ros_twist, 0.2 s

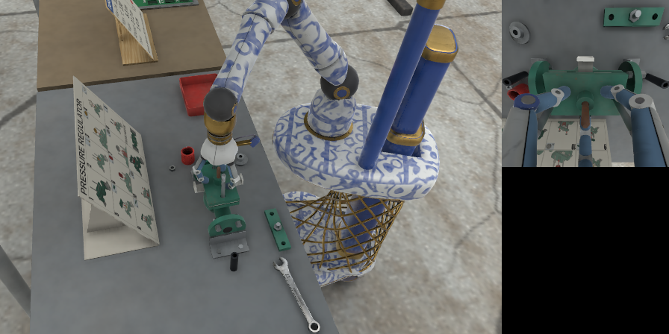R 353 354 146, 0 0 -100, 10 100 0, 53, tips 0 -34 146, 30 17 147, -30 17 146. Base. Camera 222 1095 1063, 4 -65 -76, -99 -14 7

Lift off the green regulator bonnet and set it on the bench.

twist: {linear: {x: 0.001, y: 0.003, z: -0.005}, angular: {x: 0.00, y: 0.00, z: 0.00}}
gripper: {position: 0.053}
thumb: {thumb_x: 0.000, thumb_y: 0.000, thumb_z: 0.000}
index: {index_x: 0.000, index_y: 0.000, index_z: 0.000}
middle: {middle_x: 0.000, middle_y: 0.000, middle_z: 0.000}
cmd_vel: {linear: {x: 0.000, y: 0.000}, angular: {z: 0.00}}
